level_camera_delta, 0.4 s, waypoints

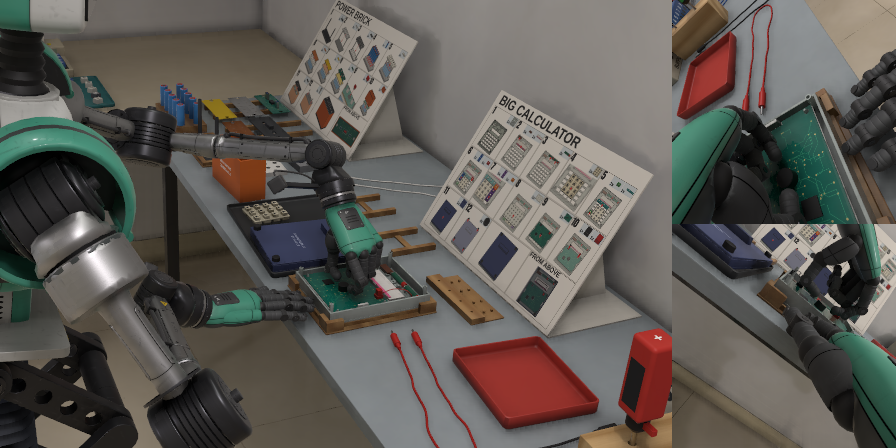R -87 857 1301, 35 91 22, 79 -41 45, 29, tips 55 104 74, 27 144 97, 4 153 103, -18 145 97, -40 123 85. L 55 790 1367, 0 100 0, -52 0 85, 16, tips 17 -25 106, 17 -69 107, 6 -43 74, -10 -40 66, -22 -39 60. Base. Camera 1618, 2 44 90, 100 -5 0

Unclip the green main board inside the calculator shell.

R514506504495499508502t500500500i500499500m503504495l500500500 L500504500500500500500t500500500i500500500m500500500r500500500l501501500 B500500500
